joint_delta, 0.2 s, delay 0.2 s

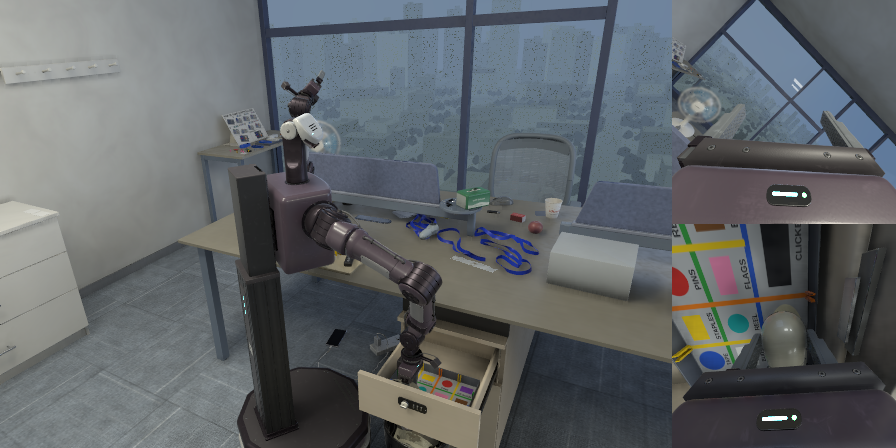R joints 60 58 -121 96 -38 -21 -3, 285 -320 53, -6 -4 -100, -81 -59 7, 64. L joints 77 58 -1 133 -1 -108 56, 295 441 999, 56 77 30, 46 -60 65, 110. Torso joints 596. Base. Camera -386 -1378 1179, 35 86 -38, 92 -40 -5

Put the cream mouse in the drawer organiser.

R458456500432539512490490 L500500501500500500500500 B500500500
